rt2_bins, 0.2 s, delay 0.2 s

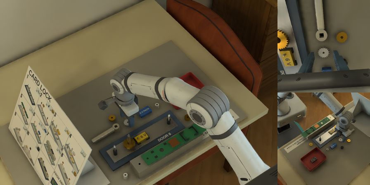R 639 227 829, -1 -1 -100, 99 11 -1, 48. Camera -289 591 2261, 56 -25 -79, -45 -89 -3

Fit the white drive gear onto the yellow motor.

0 127 128 126 128 128 128 144
